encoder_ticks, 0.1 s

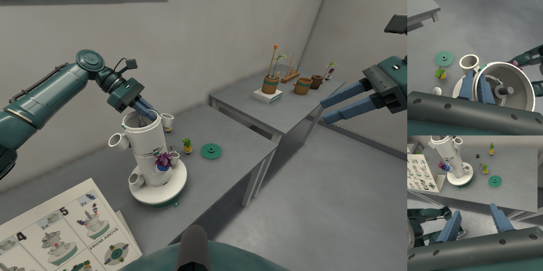R joints 88 86 -61 115 -58 77 -28, 397 -289 441, 31 59 -74, 88 -47 -1, 58. L joints 76 34 -58 66 112 -92 111, 552 138 336, -14 -69 -71, -98 20 0, 12. Torso joints 430. Base. Camera 114 -4 625, 75 -4 -66, -5 -100 0
3045,3029,1349,3358,1392,2922,1725,58,2909,2438,1384,2796,3326,1005,3308,12,430,0,0,2048

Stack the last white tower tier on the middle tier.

3045,3029,1349,3358,1392,2922,1725,58,2908,2429,1383,2783,3326,991,3277,0,430,0,0,2048
